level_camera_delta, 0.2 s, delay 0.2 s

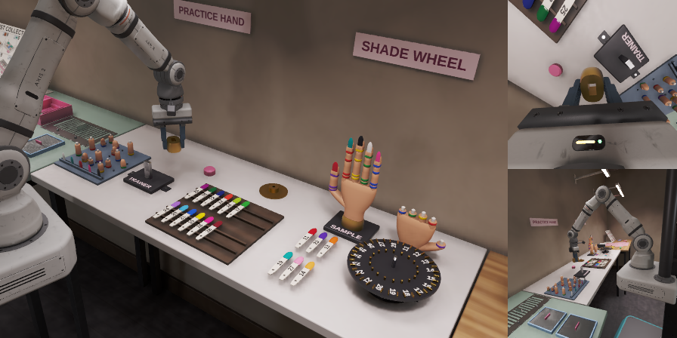R -216 645 1298, 1 100 0, -97 1 -24, 41. Base. Camera 1558, 2 49 87, 100 -4 0

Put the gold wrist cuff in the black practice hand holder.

R408500488499428500490
